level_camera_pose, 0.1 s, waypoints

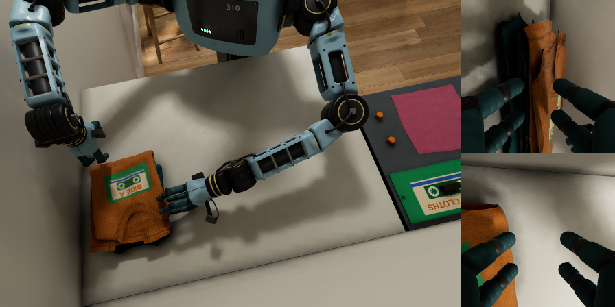R -399 641 268, -17 97 17, -23 -21 95, 43, tips 19 -30 131, 19 30 131, -19 30 131, -19 -30 131. L -199 695 113, -91 31 -28, -30 -95 -10, 28, tips 19 22 131, 19 -22 131, -19 -22 131, -19 22 131. Base. Camera 754, -4 93 35, 100 4 0
R400660317483597517477479595043t500500500i500500500m500500500r500500500 L450674278409531472470405490028t500500500i500500500m500500500r500500500 B500500500

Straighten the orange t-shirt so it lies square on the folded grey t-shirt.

R400660317483597518476478595042i500499500 L450674278409531472470405490027 B500500499
